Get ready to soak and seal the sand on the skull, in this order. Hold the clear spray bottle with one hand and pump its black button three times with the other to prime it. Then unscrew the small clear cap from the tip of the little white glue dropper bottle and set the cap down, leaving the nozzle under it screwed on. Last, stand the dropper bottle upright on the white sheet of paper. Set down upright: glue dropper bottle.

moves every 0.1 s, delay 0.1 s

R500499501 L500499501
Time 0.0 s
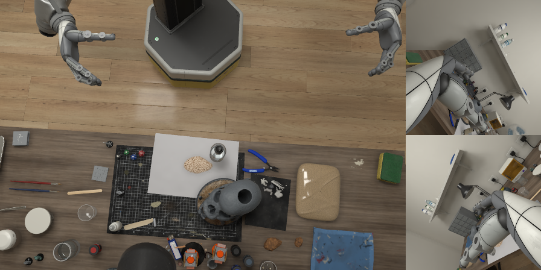C579 R436692340595492468469509405104t509490633i525612635m507613635r489613631e401737454 L608695347415490448448492585104t509510633i525388635m506387635r489387631e612729475

hold
Rr500489501
Rr499455493
Ri501500500r499437468
Rr500448443
Rr500477450
Rr501496474
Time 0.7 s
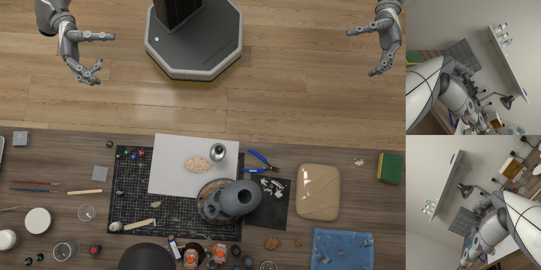C579 R436692340595492468469509405104t509490633i526612635m507613635r488547598e401737454 L608695347415490448448492585104t509510633i525388635m506387635r489387631e612729475

hold
hold
Lt501495501i500497499m500499500
Lt504473505i501484493m500490499r500496499
Lt511435500i503469481m499475495r498487496
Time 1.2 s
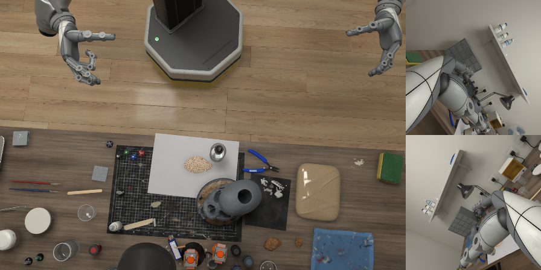C579 R436692340595492468469509405104t509490633i526612635m507613635r489543572e401737454 L608695347415490448448492585104t509506634i525385634m506387635r489387631e612729475

Lt517408479i503465474m499463487r495468484
Lt517417465i503475479m498461478r494468482
Lt511450470i501488488m499479486r495473480
Li501495494m499490490r497490491
Lt502493493i499499499m500498498
